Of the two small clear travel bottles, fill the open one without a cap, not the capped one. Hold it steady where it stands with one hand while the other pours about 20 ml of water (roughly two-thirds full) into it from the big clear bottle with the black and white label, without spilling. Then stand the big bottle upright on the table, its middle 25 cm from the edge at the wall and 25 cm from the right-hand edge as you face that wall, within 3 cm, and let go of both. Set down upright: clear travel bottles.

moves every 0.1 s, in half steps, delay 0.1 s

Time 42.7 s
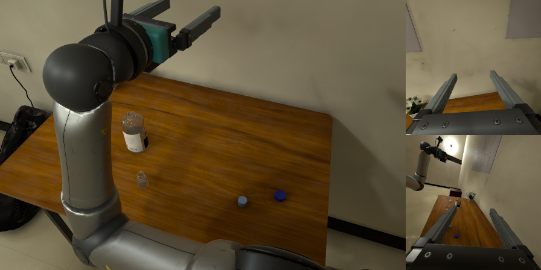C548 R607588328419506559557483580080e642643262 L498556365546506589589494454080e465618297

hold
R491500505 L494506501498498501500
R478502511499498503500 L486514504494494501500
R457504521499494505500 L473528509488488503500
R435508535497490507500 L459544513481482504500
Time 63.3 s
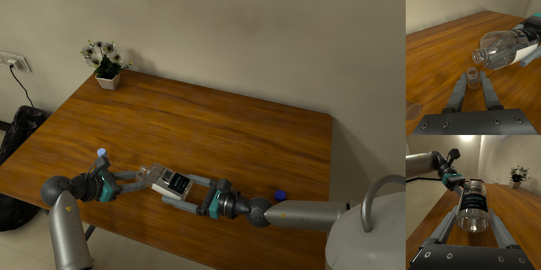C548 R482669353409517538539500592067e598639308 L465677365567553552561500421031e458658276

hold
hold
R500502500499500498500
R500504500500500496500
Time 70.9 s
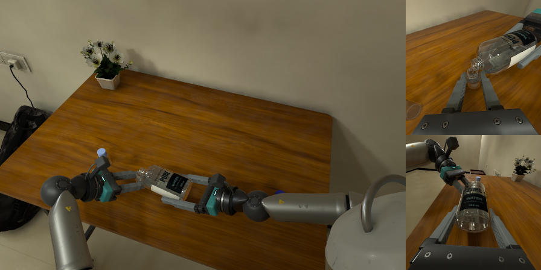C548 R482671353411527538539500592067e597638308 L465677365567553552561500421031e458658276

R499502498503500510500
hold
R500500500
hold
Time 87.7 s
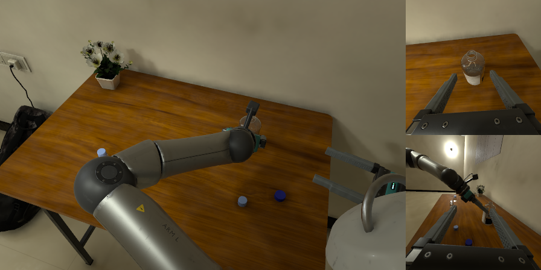C548 R569634347415503553553500585080e671630271 L535653385524564573595500469080e463602304

L488452461
L493470476
L497484488
hold
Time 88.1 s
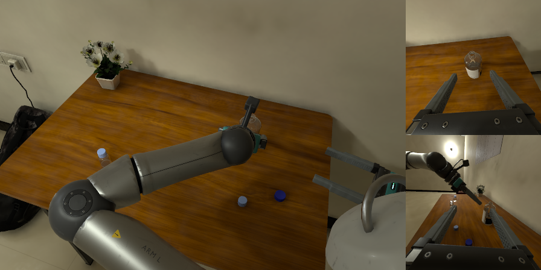C548 R569634347415503553553500585080e671630271 L532644378524564573595500469080e459604300

hold
hold
hold
hold
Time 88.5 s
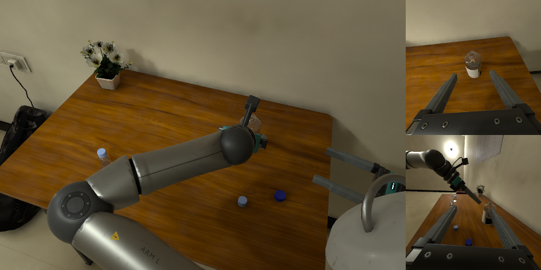C548 R569634347415504553553500585080e671630271 L532643377524564573595500469080e460604300

L499500503
hold
hold
L502502499
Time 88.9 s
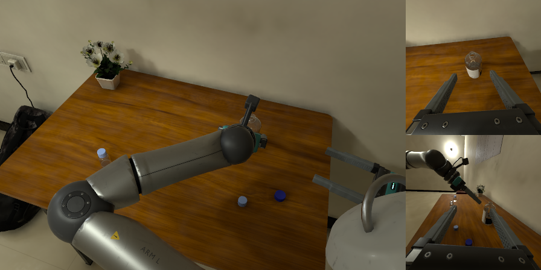C548 R569634347415504553553500585080e671630271 L532643378524564573595500469080e460604300

hold
L500500500
hold
hold
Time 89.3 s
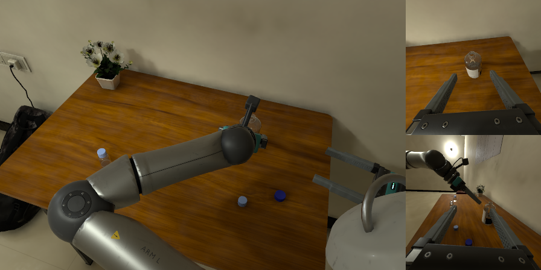C548 R569634347415504553553500585080e671630271 L532644378524564573595500469080e460604300

hold
hold
hold
hold
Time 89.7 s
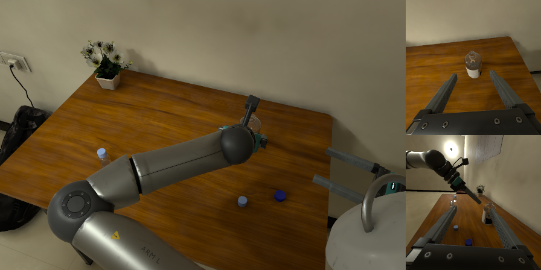C548 R569634347415504553553500585080e671630271 L532644378524564573595500469080e460604300

hold
hold
hold
hold
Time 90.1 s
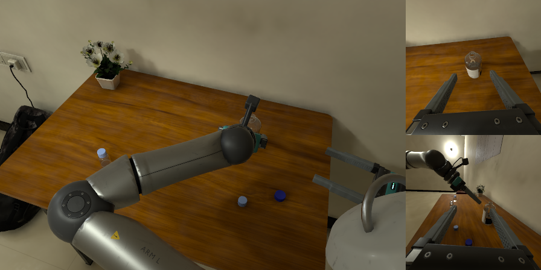C548 R569634347415504553553500585080e671630271 L532644378524564573595500469080e460604300

hold
hold
hold
hold
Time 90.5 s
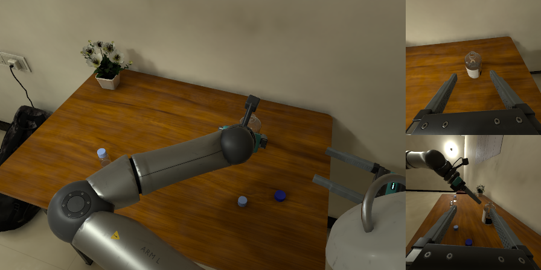C548 R569634347415504553553500585080e671630271 L532644378524564573595500469080e460604300

done
